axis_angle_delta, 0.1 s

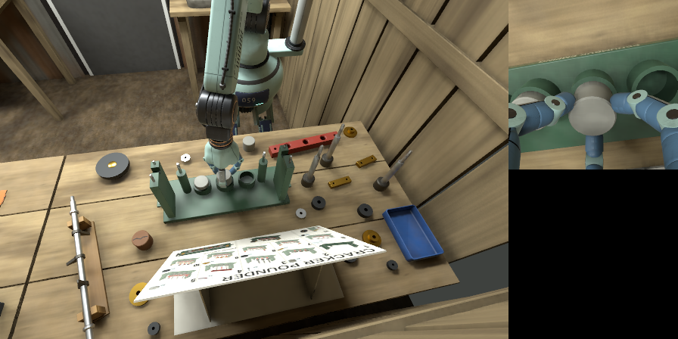R 467 -165 76, 0 -1 -100, 64 77 -1, 37, tips 0 -27 147, 22 13 146, -22 14 146. Base. Camera 872 -172 685, -55 13 -82, 18 98 4

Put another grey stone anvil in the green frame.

position: 0.0 0.0 -0.5; gripper: 2.3; thumb: 0.0 2.3 -1.0; index: -2.5 -1.4 -1.4; middle: 2.8 -1.7 -1.6
base: 0.0 0.0 0.0
